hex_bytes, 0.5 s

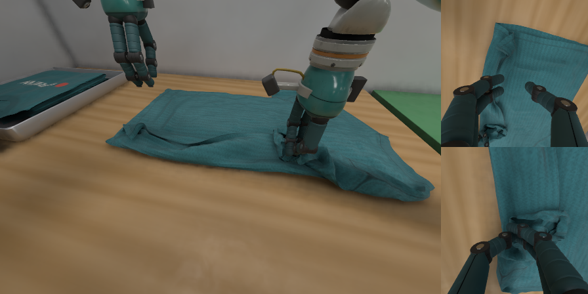R 144 202 219, 1 100 1, 16 -1 99, 0, tips 0 -1 143, 12 -5 144, -12 5 149. L -150 104 340, 0 100 0, 1 0 100, 34, tips 0 26 145, 12 -25 147, -12 -25 146. Base. Head 0 42. Camera 249, 0 67 74, 100 0 0

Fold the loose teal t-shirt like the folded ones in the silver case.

79788D62F80381A801FFF800800800800800800800800800800800800800800800BAB800800800800800800800800800800800800800800
